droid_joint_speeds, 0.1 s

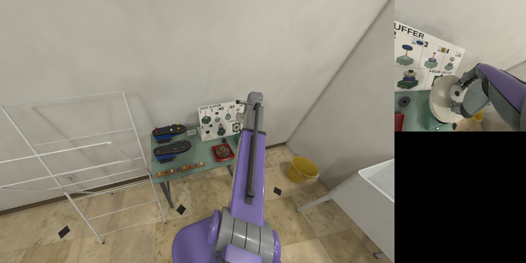R joints 37 100 140 -2 -63 4, 634 -428 302, 0 0 -100, 76 -65 0, 33, tips 15 19 122, 24 68 123, 6 67 123, -8 29 66, -17 31 59. Torso joints 697. Base. Camera 33 143 881, 67 -23 -70, -33 -95 0

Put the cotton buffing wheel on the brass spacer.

[0.21, -0.01, 0.033, 0.14, 0.01, -0.23, 0.81, 0.000, 0.000, 0.000, 0.000, 0.000, 0.000, 0.000, 0.000, 0.000, 0.000, 0.000, 0.000, -0.002, 0.000, -0.012, 0.000, 0.000, 0.000, 0.00]
